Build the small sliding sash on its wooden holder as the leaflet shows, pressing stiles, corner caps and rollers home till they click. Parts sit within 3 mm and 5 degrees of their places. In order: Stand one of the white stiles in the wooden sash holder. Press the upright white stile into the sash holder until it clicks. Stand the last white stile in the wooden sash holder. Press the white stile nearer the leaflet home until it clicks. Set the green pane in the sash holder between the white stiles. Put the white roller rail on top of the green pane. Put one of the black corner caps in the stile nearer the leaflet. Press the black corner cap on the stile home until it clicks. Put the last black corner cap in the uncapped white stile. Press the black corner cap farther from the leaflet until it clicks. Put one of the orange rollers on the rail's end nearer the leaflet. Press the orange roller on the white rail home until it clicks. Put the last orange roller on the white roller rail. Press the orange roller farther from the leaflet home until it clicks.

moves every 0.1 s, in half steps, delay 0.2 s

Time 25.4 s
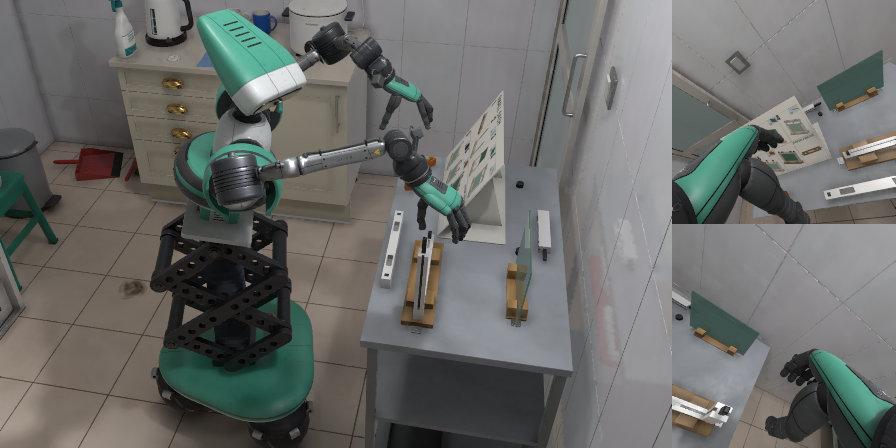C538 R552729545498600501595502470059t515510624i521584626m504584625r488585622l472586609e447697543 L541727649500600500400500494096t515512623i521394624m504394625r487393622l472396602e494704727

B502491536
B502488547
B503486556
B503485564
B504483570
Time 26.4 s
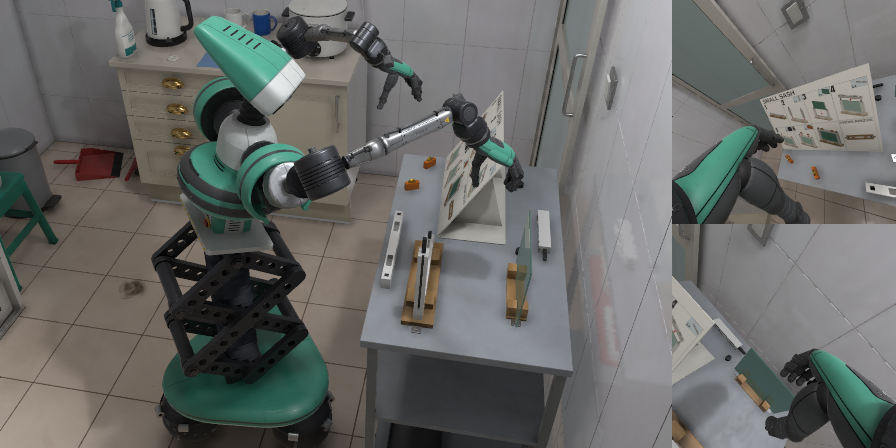C538 R589729592498600500600502509059t515510624i521584626m504584625r488585622l472586609e489697549 L539728684500600500410500457096t515512623i521394624m504394625r487393622l472396602e468704738

B504482573
B503484567
B503486560
B502488551
B502490541
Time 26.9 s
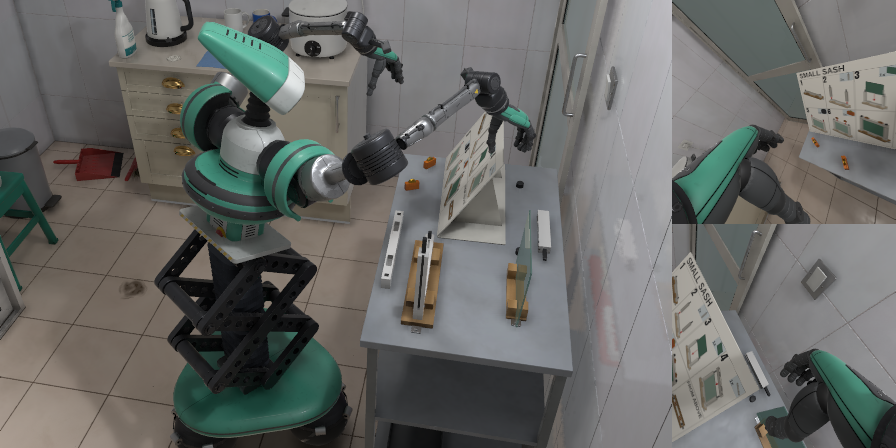C538 R604729634498600500593502537059t515510624i521584626m504584625r488585622l472586609e523697566 L529728708500600500426500433096t515512623i521394624m504394625r487393622l472396602e443704739

B501492530
B501495518
hold
hold
R503500499 B500500500
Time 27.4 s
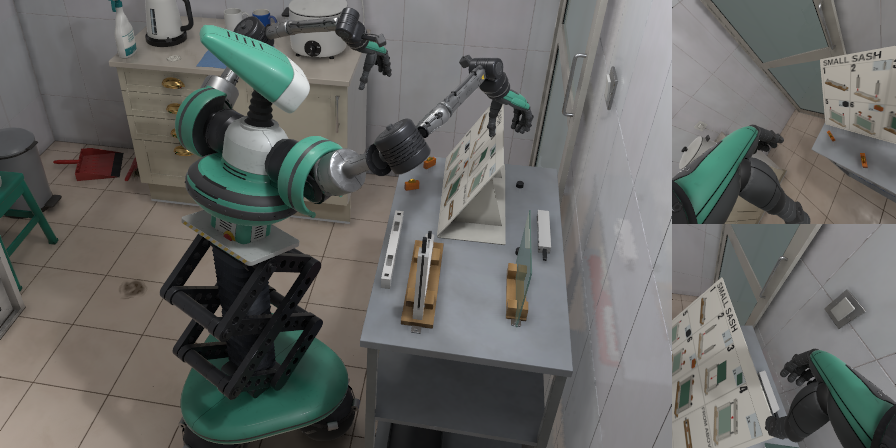C538 R606729649498600500589502546059t515510624i521584626m504584625r488585622l472586609e532697573 L524728715499600500433500426096t515512623i521394624m504394625r487393622l472396602e436704737

R520512494499506502500
R543526487497512501500
R569538478494516499500
R584546474492518499500
R583558472492520499500
